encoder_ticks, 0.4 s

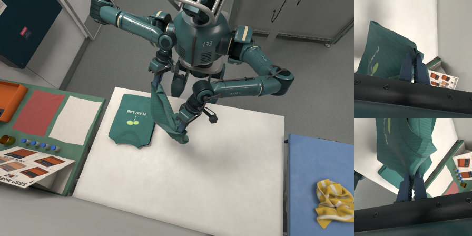R joints 142 31 -103 126 -75 90 21, 366 -118 1187, 49 -20 -85, 78 -33 53, 7. L joints 115 31 -92 92 93 -74 -52, 548 65 1192, 47 -24 -85, 76 -38 53, 6. Torso joints 417. Base. Camera 744 151 1886, -32 -16 -93, -31 95 -6
3662,2399,874,3479,1192,3069,2287,7,3362,2396,999,3099,3110,1208,1453,6,417,0,0,2048

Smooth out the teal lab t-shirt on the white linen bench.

3663,2398,874,3478,1192,3069,2287,7,3362,2396,999,3100,3109,1208,1452,6,417,-6,72,2038
